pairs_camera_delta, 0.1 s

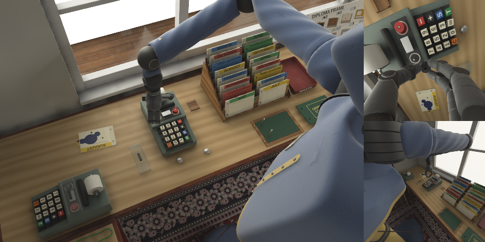R -123 -23 1445, -3 55 84, 0 84 -55, 12, tips 0 -18 176, 15 17 178, -15 17 178. Base. Camera 1357, 3 -54 -84

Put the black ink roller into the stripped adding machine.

position x=+8 y=-22 z=+19 rotation rx=+0.1 ry=+2.5 rz=+4.4 grip=-12 thumb thumb_x=+0 thumb_y=+6 thumb_z=-2 index index_x=+0 index_y=-4 index_z=-2 middle middle_x=+0 middle_y=-4 middle_z=-2 | base forward=+0 left=+0 turn_left=+0.0
